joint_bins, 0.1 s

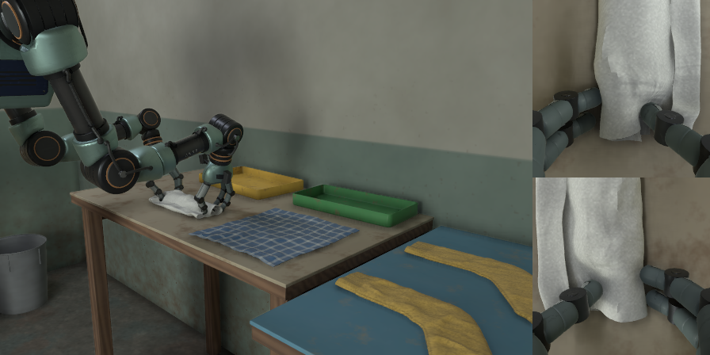R joints 17 -7 88 13 -102 3, 514 -113 20, 4 34 -94, 100 3 5, 33, tips 0 -24 146, 12 23 146, -12 28 147. L joints 15 -8 90 14 -101 6, 505 98 20, 5 -38 -92, -100 -2 -4, 34, tips 0 25 145, 12 -23 147, -12 -29 147. Torso joints 756. Base. Camera -225 -1134 382, 66 72 -22, 73 -68 0

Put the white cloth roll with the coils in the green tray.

128 128 128 128 128 128 48 128 129 128 128 127 128 128 126 128 128 128 128 128 128 128 50 128 127 128 128 129 128 128 128 128 128 128 128 128
